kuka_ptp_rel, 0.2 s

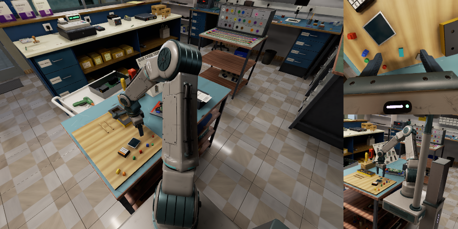R joints 51 37 43 115 -37 43 -65, 493 -136 69, 0 0 -100, 98 -19 0, 83. Torso joints 550. Base. Camera -18 94 704, 51 -49 -70, -69 -72 0

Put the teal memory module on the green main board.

PTP_REL {A1 -0.04, A2 0.93, A3 -0.82, A4 -0.01, A5 -0.95, A6 -0.82, A7 -0.23}
GRIP(43.3)
